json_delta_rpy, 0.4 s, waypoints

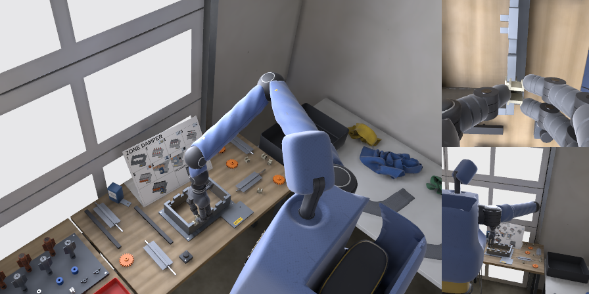R 572 -164 124, -1 0 -100, -99 11 1, 12, tips 0 -17 176, 15 18 178, -15 17 178. Base. Camera -164 689 1736, 42 -55 -72, -76 -64 5

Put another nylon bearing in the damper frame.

{"arm": {"position": {"x": 1.3, "y": -49.6, "z": -13.0}, "rotation": {"roll": -0.4, "pitch": -0.1, "yaw": 1.0}, "grip": 0.00, "thumb": {"thumb_x": 0.0, "thumb_y": 11.1, "thumb_z": -4.2}, "index": {"index_x": 0.0, "index_y": -7.7, "index_z": -2.4}, "middle": {"middle_x": 0.0, "middle_y": -9.6, "middle_z": -3.2}}}
